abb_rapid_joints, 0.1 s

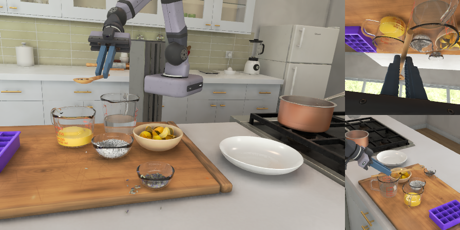R joints 105 7 122 76 33 -104, 77 -503 199, 37 -68 -63, 88 47 1, 10. Torso joints 847. Camera 630 -1089 303, -44 85 -27, 88 48 6
MoveAbsJ [104.7,7.2,122.5,76.5,32.9,-104.2], vmax, fine, tool0;
g_MoveTo 10.2;
Set_torso [847.0];

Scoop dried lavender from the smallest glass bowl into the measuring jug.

MoveAbsJ [107.0,7.2,123.4,75.8,32.7,-104.8], vmax, fine, tool0;
g_MoveTo 0.0;
